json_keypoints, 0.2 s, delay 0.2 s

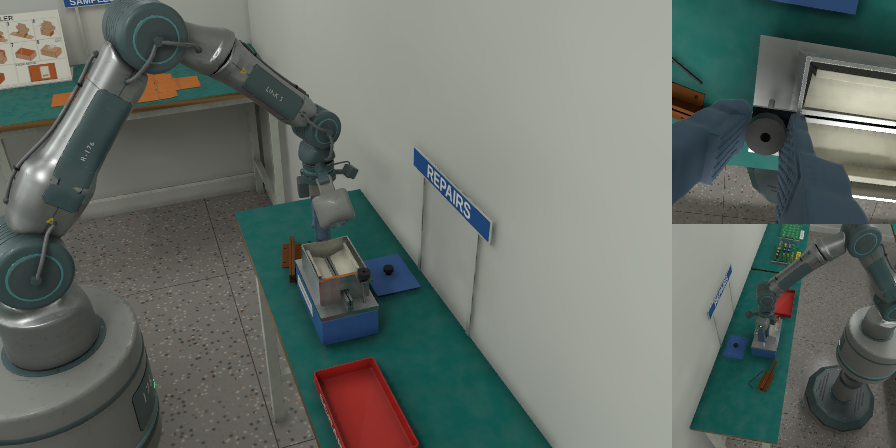R 531 252 155, 0 0 -100, 3 -100 0, 24. Base. Camera 438 -902 898, 9 84 -53, 99 -13 -3
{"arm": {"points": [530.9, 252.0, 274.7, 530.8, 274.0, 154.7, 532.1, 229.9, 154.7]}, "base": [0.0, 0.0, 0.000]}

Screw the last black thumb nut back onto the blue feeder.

{"arm": {"points": [521.7, 255.0, 274.2, 537.1, 268.3, 154.2, 506.4, 242.2, 154.2]}}
